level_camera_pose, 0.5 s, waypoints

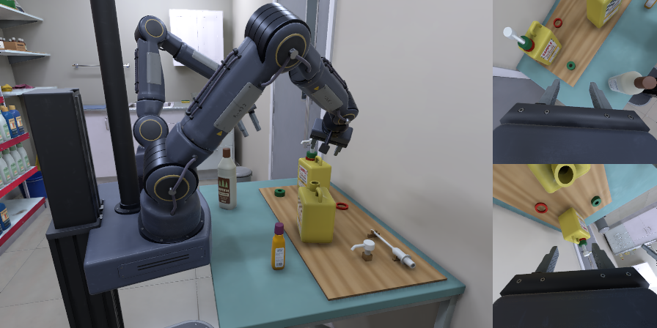R 256 254 908, 5 69 72, -93 -22 28, 65. L 22 244 1132, 44 87 -21, -73 21 -65, 58. Base. Camera 522, 0 32 95, 100 0 0
R564563477505569572407478528065 L505561533544587479427521435058 B500500500

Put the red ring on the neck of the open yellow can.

R588601495518588543409498542065 L532601528503600498418502442058
